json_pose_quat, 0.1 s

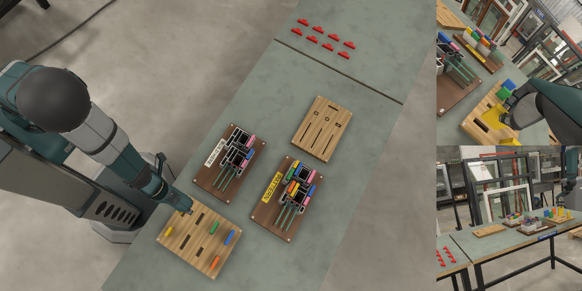R 69 -427 1001, -1 -1 -100, 1 -100 1, 6, tips 15 35 124, 22 56 126, 4 56 126. Base. Camera 5 -582 1960, 29 16 -94, 53 -85 2
{"arm": {"position": [0.069, -0.427, 1.001], "rotation": [0.003, 1.000, 0.003, -0.007], "gripper": 0.006, "thumb": [0.015, 0.035, 0.124], "index": [0.022, 0.056, 0.126], "middle": [0.004, 0.056, 0.126]}, "base": [0.000, 0.000, 0.000]}

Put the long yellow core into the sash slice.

{"arm": {"position": [0.060, -0.429, 1.029], "rotation": [0.045, 0.999, 0.007, -0.017], "gripper": 0.000, "thumb": [0.016, 0.049, 0.120], "index": [0.021, 0.048, 0.123], "middle": [0.004, 0.051, 0.124]}}
